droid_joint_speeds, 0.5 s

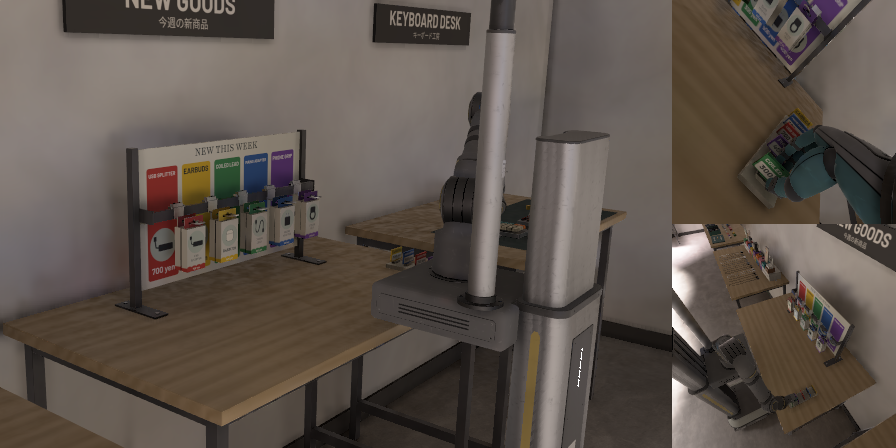R joints 75 40 1 108 67 41 -129, 287 -358 45, 5 0 -100, 100 0 5, 16, tips 13 25 105, 18 53 105, 3 54 105. Torso joints 574. Base. Camera -687 1516 622, 57 -79 -22, -81 -59 3

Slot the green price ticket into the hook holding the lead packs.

[0.00, 0.00, 0.00, 0.00, 0.00, 0.00, 0.00, 1.00, 0.000, 0.013, -0.001, 0.000, -0.014, 0.000, 0.000, -0.017, 0.000, 0.000, 0.000, 0.000, 0.000]
